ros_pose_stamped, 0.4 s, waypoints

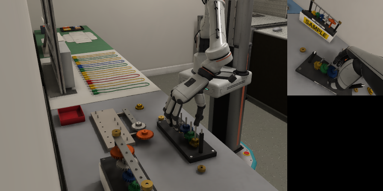R 616 375 880, 2 -1 -100, 95 -31 3, 65, tips 22 23 177, 30 109 178, 6 110 178, -17 111 173, -39 114 155. Base. Camera 1369 1073 1452, -56 -72 -40, -78 63 -3
pose: {position: {x: 0.6163, y: 0.3754, z: 0.8802}, orientation: {x: 0.809, y: 0.588, z: 0.005, w: 0.012}}
gripper: {position: 0.0648}
thumb: {thumb_x: 0.0215, thumb_y: 0.0234, thumb_z: 0.1766}
index: {index_x: 0.0296, index_y: 0.1094, index_z: 0.1783}
middle: {middle_x: 0.0057, middle_y: 0.1097, middle_z: 0.1780}
ring: {ring_x: -0.0175, ring_y: 0.1108, ring_z: 0.1726}
little: {little_x: -0.0390, little_y: 0.1139, little_z: 0.1553}
base: {forward: 0.0000, left: 0.0000, turn_left: 0.000}

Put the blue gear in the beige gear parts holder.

pose: {position: {x: 0.6163, y: 0.3754, z: 0.8670}, orientation: {x: 0.809, y: 0.588, z: 0.006, w: 0.011}}
gripper: {position: 0.0368}
thumb: {thumb_x: 0.0215, thumb_y: 0.0336, thumb_z: 0.1759}
index: {index_x: 0.0297, index_y: 0.1004, index_z: 0.1776}
middle: {middle_x: 0.0057, middle_y: 0.1039, middle_z: 0.1772}
ring: {ring_x: -0.0175, ring_y: 0.0988, ring_z: 0.1727}
little: {little_x: -0.0390, little_y: 0.1029, little_z: 0.1553}
base: {forward: -0.0001, left: -0.0001, turn_left: 0.000}
